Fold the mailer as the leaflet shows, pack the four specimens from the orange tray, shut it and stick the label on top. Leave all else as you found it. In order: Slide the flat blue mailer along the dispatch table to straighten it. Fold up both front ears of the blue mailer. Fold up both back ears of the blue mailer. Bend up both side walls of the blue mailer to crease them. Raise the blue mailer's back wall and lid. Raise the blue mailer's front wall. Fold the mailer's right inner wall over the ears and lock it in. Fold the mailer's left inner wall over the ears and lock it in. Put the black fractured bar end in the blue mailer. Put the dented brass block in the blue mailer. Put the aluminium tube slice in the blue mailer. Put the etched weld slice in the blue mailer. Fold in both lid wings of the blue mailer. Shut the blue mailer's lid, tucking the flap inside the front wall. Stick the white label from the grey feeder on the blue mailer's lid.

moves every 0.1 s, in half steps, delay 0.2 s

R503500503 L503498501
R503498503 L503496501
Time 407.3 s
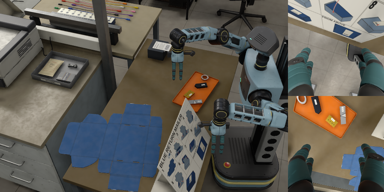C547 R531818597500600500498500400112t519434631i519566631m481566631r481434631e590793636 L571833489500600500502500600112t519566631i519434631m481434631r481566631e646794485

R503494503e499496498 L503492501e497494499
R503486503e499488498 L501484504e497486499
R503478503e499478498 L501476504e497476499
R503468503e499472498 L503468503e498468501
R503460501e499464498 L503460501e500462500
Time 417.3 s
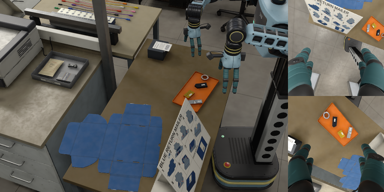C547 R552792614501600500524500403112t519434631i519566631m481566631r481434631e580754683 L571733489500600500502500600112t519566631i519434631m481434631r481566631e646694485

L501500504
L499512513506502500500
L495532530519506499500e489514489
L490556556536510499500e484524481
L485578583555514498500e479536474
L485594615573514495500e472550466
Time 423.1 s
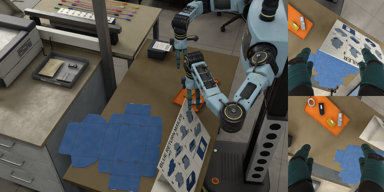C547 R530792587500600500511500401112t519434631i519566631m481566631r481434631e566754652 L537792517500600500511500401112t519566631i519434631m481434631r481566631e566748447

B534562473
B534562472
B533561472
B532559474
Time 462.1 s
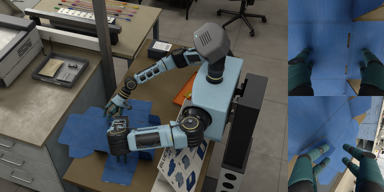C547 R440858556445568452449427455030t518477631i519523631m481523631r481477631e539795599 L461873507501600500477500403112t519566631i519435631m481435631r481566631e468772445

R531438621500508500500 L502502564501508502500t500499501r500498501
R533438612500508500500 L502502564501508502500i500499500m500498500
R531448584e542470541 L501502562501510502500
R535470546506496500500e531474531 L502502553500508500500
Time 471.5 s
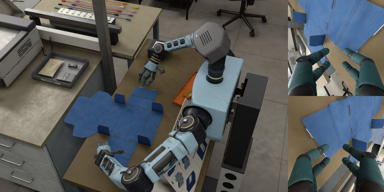C547 R485862620452573452450432446030t519477631i519523631m481523631r481477631e574786619 L439860487487572569514570430030t519523632i519477631m481478631r481523631e488778400

L503506492
hold
R502498499
R502500499 L503500501
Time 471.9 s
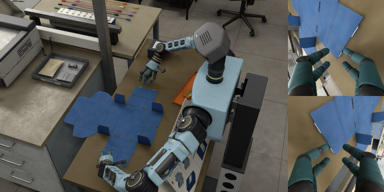C547 R486864623450572451449430450030t519477631i519523631m481523631r481477631e573787619 L440864482488572568513570429030t519523632i519477631m481478631r481523631e489779399

R499506498 L504502505
R499514496499500498500 L506508509
R497524493 L506522509
R497532488 L505536507
R495524483 L507530512e490514517
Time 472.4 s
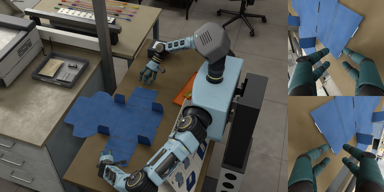C547 R485866623450572451448430450030t519477631i519523631m481523631r481477631e571788618 L441866484488572568513569429030t519523632i519477631m481478631r481523631e488780400

R495510476 L507512519
R496492480 L506494515
R501484491 L503484507
R503488501 L501488497
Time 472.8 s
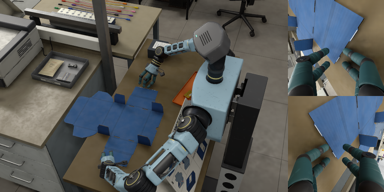C547 R484869620451572451448431450030t519476631i519523631m481523631r481477631e571790617 L442869486488572568513569429030t519523631i519477631m481478631r481523631e487781402

R503498507t500502500 L500498489t500498499
R504508509t500502500 L497508488t500498499
R502512506 L499512492
R501508497 L501508502
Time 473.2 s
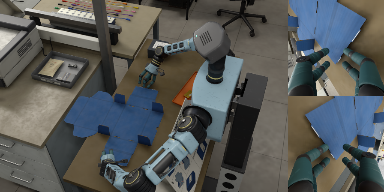C547 R485868621451572451448431450030t519477631i519523631m481523631r481477631e571790617 L442868485488572568513569429030t518523631i519477631m481478631r481523631e487781402

R500504489 L506504509
R499500486 L507500512
R499496486 L508498514
R497490488 L504490511
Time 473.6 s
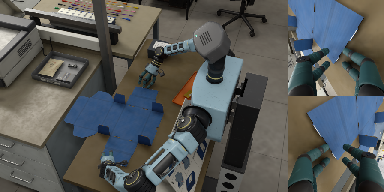C547 R484869620451572451448431450030t518477631i519523631m481523631r481477631e571790617 L442869486488572568513569429029t518523631i519477631m481478631r481522631e487782402

R498484490 L504484509
R499486492 L505486507
hold
Rt501505499 Lt501495500
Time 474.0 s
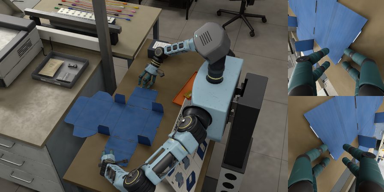C547 R484868619451573452448431449033t518473632i519523631m481523631r481477631e572789618 L442868487488572568512569429033t518526631i519477631m481478631r481523631e487781402

Rt501506499
Lt501494500
R500498494t501507499 Lt501493499
R500488494497500503500 L502486506504500500500t501492499
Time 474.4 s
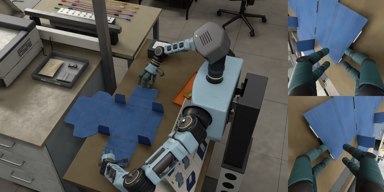C547 R484867619451573452448431449033t518474631i519523631m481523631r481477631e572789618 L442868487488572568512569429033t518527632i519477631m481478631r481523631e487780402

R499470492495500504500t501508499 L503468507507500502500
R500454489491500510500e514482509 L506454509513498501500t501492498
R502446488484502515500 L508446510520498503500t501492498
R501444487481502518500t501506499 L508444510525498503500
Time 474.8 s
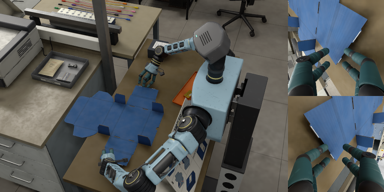C547 R484863619450571451450429450031t519476631i519523631m481523631r481477631e574787619 L442864487488571570512571430031t519524632i519477631m481478631r481523631e488779400

R500444483479500519500 L509444512527500504500
R499444481481500518500 L510444515526500505500
R498446477482500516500 L510444520524500506500t500498500
R496446474487500511500t500501500 L511446523519500503500t500499500
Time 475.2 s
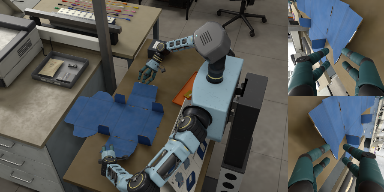C547 R484854617443560444457420458026t519481631i519523631m481523631r481477631e578785620 L443854489486560579511580441026t519519630i519477631m481478631r481523631e492779396

R494448468t499500500 L511448528510500503500t500501500
R491450465498500501500t499499500 L512450532502500499500
R487454462503500497500t499498500 L513454538495500498500t500502500
R487458462506500493500t500498500 L512458541492500497500t500502500e473466513
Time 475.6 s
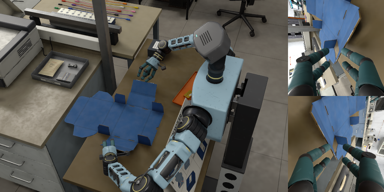C547 R483846613440555442461416462026t519480631i519523631m481523631r481477631e581783621 L445847492485554583509584446026t519520630i519477631m481478631r481523631e493777395

R488462459506500493500 L512462541490500497500
R489466461506500493500t500499500 L511464539491500499500t500501501
R488468459506500493500 L513468538491500499500
R488472459506500493500 L513472538490500497500
